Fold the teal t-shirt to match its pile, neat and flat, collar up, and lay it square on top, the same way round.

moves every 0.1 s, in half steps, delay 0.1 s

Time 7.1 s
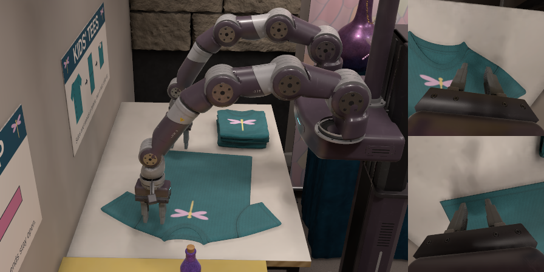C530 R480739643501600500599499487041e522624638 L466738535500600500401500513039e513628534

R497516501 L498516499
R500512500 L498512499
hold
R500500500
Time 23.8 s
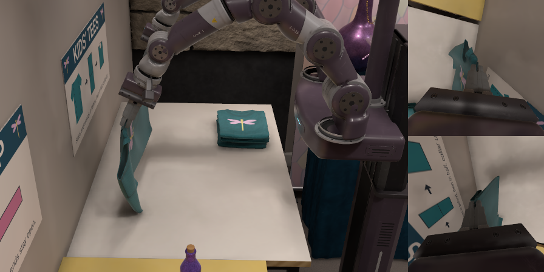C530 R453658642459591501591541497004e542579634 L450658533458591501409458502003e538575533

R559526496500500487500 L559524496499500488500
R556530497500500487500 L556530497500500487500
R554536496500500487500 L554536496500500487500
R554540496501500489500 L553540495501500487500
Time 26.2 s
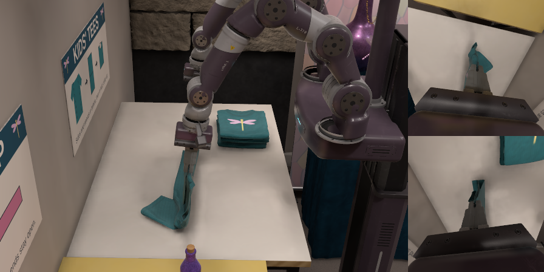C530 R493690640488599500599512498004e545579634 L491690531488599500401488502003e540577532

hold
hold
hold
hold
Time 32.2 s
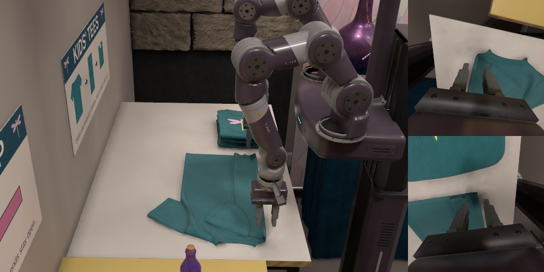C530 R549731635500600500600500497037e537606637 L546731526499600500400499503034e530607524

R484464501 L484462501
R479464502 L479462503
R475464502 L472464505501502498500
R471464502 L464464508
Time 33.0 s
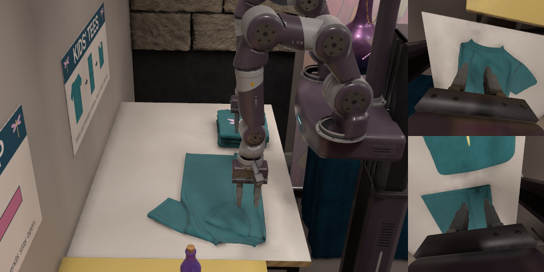C530 R536716636500600500600500496037e542590635 L531716529500600500400500505037e534590529

R446472502e502490496 L426472523500502500500e509486519
R446474502500502500500 L426474523500504500500
R447478500 L425476525
R450482499 L429480525
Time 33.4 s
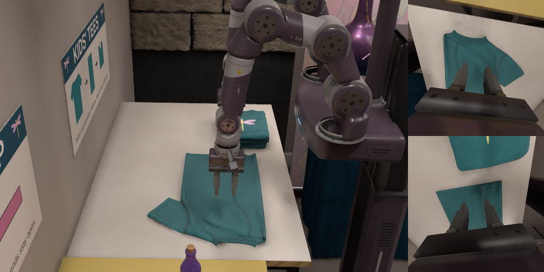C530 R525711636500600500600500496037e543586634 L515711534501600500400501507037e536586534

R454484499 L437484522501502503500
R462488500 L448488518
R480492500 L471492511
R494496499 L489496504500500500500
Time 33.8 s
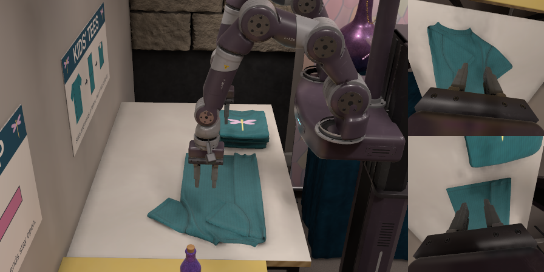C530 R515708636501600500600499496037e542585633 L502708539500600500400500508037e533587537

hold
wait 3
R502500501
hold
hold
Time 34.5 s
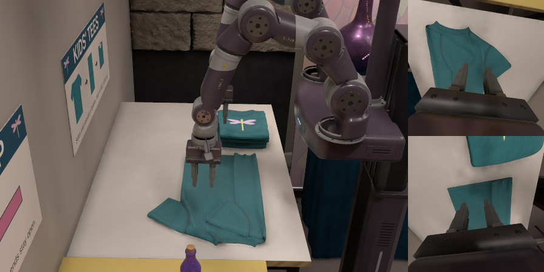C530 R515708636500600500600500496037e542585633 L502708539500600500400500508037e533587537

hold
R493506501 L489506506
R483516503500500500497 L473514512500500500497
R474522504 L459520517500498500500
R471524502 L455524517
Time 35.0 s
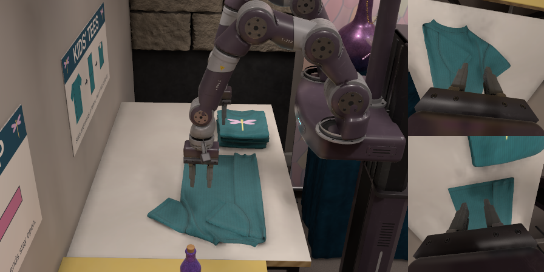C530 R513710636501600500600499496034e539589634 L498710541500600500400500508034e529591539

R471526502 L454526519
R470528504 L453528520501498503500
R470530504499498502500 L451530520
R470532504 L451532520500496500500
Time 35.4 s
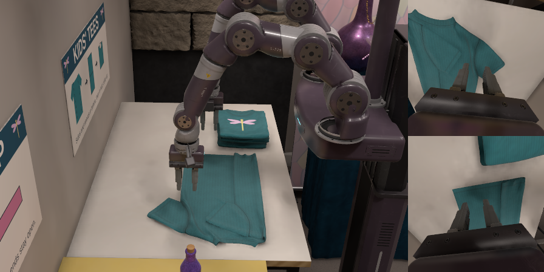C530 R506716637501600500600499496034e535594634 L489715544500600500400500507034e525598541

R470534504501498503497 L454534519500496500500
R470534504502498501496 L455534517
R473534501 L460536515501498503500
R478534501 L466536513501496503497
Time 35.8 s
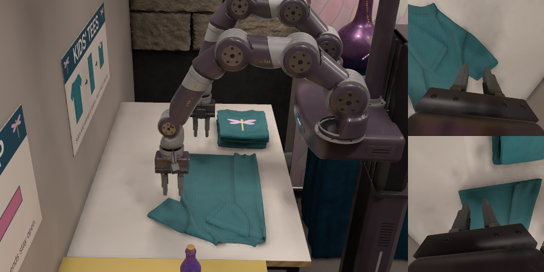C530 R500723638501600500600499497030e530603634 L478723548501600500400501505034e519609543

R481536502499500502500 L471536511
R483534503 L474534510
R484534501 L476534509
R487534500 L481534507
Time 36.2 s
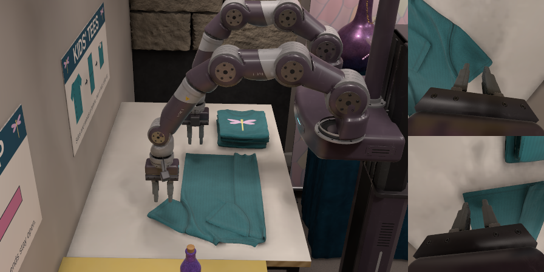C530 R495731638501600500600499497030e527611635 L471731551500600500400500503031e516620544

R489532499 L484532506
R491528500 L487530505
R493526501 L490526502
R496524500 L495524502
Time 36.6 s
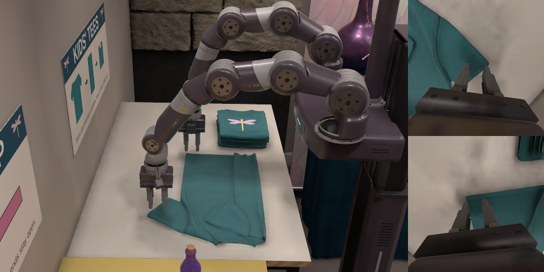C530 R492739638500600500600500497030e525619635 L467738552500600500400500503031e515630545

R496520500 L497522501
R498516499 L497516501
R500510500 L498508499
hold
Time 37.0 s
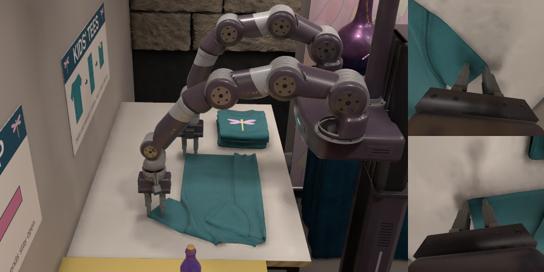C530 R491744638500600500600500497030e524624635 L466743552500600500400500503031e514636545

hold
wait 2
R503498499
R503496499
hold
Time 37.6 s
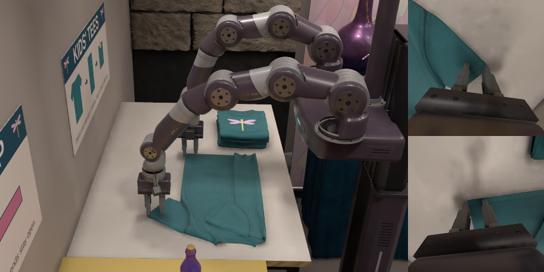C530 R491744638500600500600500497030e524624635 L466744552500600500400500503031e514636545

hold
hold
R505502498 L506500501
R509504495 L509504500
R509506495 L507506499
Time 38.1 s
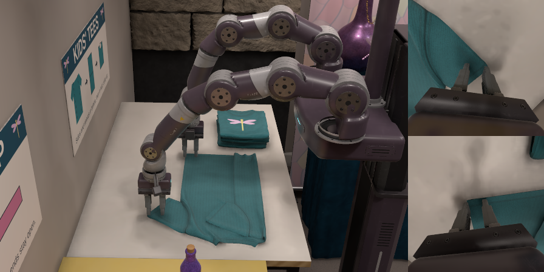C530 R491744638500600500600500497030e524624635 L466744552500600500400500503031e514636545

R505506498500500500497 L504506500
L503504499
hold
hold
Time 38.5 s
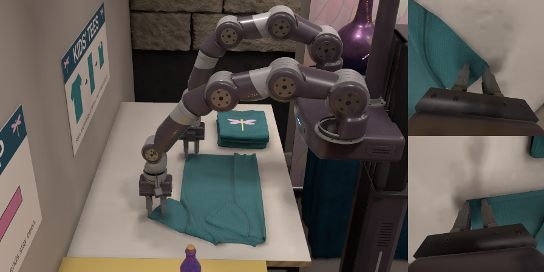C530 R492745638500600500600500497027e524625635 L467745552500600500400500503031e515637545

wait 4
R503500499500500500497 L502500501500500500495
hold
R503500499500500500496 L504500500500500500496
R504500500
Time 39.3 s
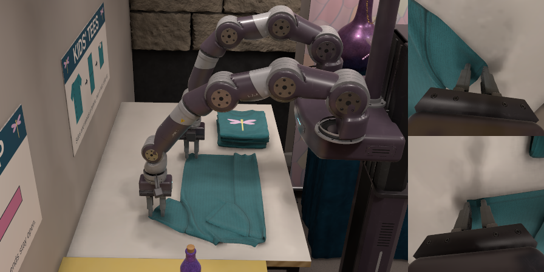C530 R492745638500600500600500497020e524625635 L467745552500600500400500503023e515637545

R504500500500500500497 L505500498500500500496
R504500500
R505500498500500500496 L504500500500500500496
R507500499 L504500500
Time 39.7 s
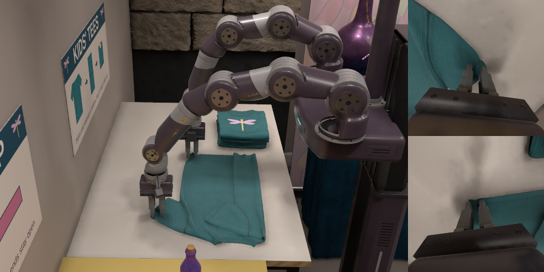C530 R492745638500600500600500497013e524625635 L467746552500600500400500503015e515637545

R506500501500500500497 L504500500500500500496
R506500501
R505500498500500500497 L504500500500500500497
R505500498 L505500498
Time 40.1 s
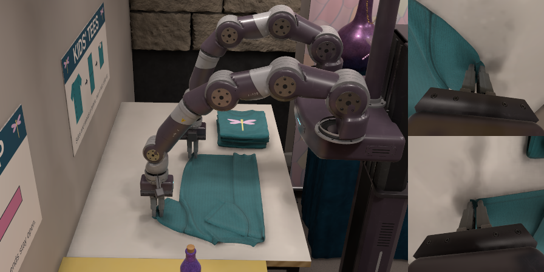C530 R493745637500600500600500497006e524624635 L468745552500600500400500503006e515636545

R504502500500500500497 L505500498500500500497
R506500501
R507500499 L504500500
L504500500
